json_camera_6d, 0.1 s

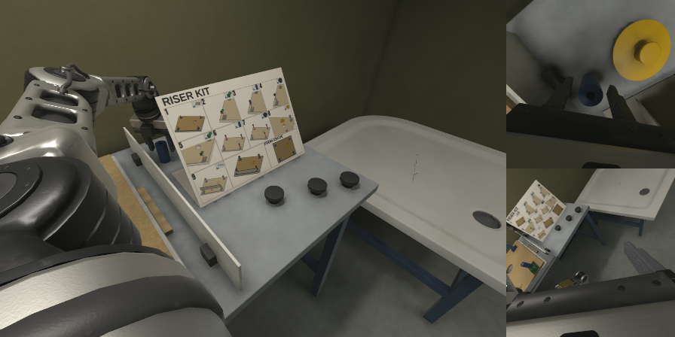R 363 149 -35, 0 -4 100, 96 27 1, 110. L -303 -71 772, 1 69 72, 100 6 -7, 60. Base. Head 50 38. Camera 1233, 0 -79 -62
{"right": {"position": [0.363, 0.149, -0.035], "rotation": [0.274, -0.961, -0.040, 0.962, 0.273, 0.011], "gripper": 0.110}, "left": {"position": [-0.303, -0.071, 0.772], "rotation": [0.092, -0.719, 0.689, 0.996, 0.058, -0.072], "gripper": 0.060}, "base": [0.000, 0.000, 0.000], "head": [0.872, 0.664]}

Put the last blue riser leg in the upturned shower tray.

{"right": {"position": [0.363, 0.149, -0.035], "rotation": [0.274, -0.961, -0.040, 0.962, 0.273, 0.011], "gripper": 0.110}, "left": {"position": [-0.303, -0.071, 0.772], "rotation": [0.092, -0.719, 0.689, 0.996, 0.058, -0.072], "gripper": 0.020}, "base": [0.000, 0.000, 0.000], "head": [0.872, 0.664]}
